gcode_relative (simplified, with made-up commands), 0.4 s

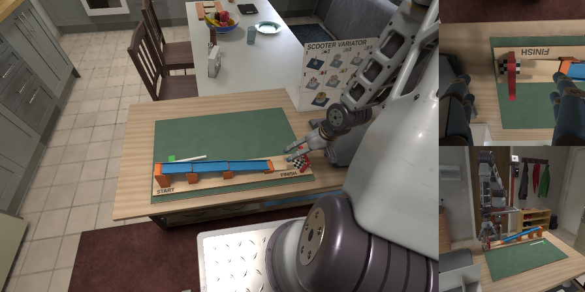R 520 -203 121, 17 0 -99, -1 100 0, 126, tips 19 -74 147, 18 74 147, -18 74 147, -18 -74 147. Base. Head -8 55. Camera 170 180 736, 57 -8 -82, -14 -99 0

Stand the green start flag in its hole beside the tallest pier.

G91 G1 X-2.2 Y0.2 Z34.8
